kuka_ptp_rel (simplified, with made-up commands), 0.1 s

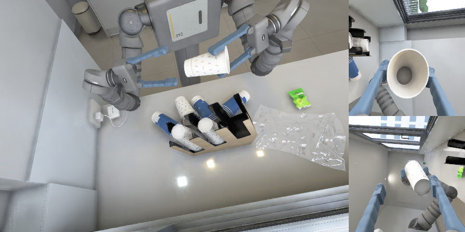R joints 34 22 18 127 -105 95 33, 435 -165 447, 28 95 12, 26 4 -96, 100. L joints 49 5 -7 124 -139 109 36, 466 -17 433, 22 -96 -17, -20 -21 96, 77. Camera 825 -194 866, -47 0 -88, 28 95 -16

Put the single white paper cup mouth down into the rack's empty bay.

L: PTP_REL {A1 0.53, A2 -0.78, A3 0.12, A4 -0.01, A5 -1.42, A6 -0.26, A7 2.62}
L: GRIP(76.4)
